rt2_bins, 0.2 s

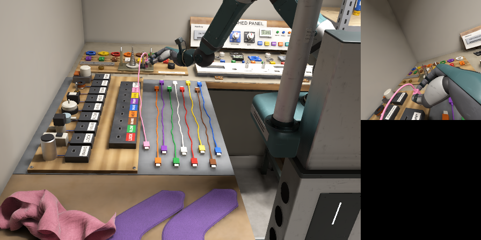R 464 521 126, 3 91 -41, 100 -2 2, 5, tips 16 32 125, 16 60 126, 6 45 63. Base. Camera -844 536 608, 86 -10 -49, -8 -99 6

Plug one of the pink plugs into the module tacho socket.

0 129 128 128 127 127 127 255 128 124 130 127 132 130 128 128 128 128 128 128
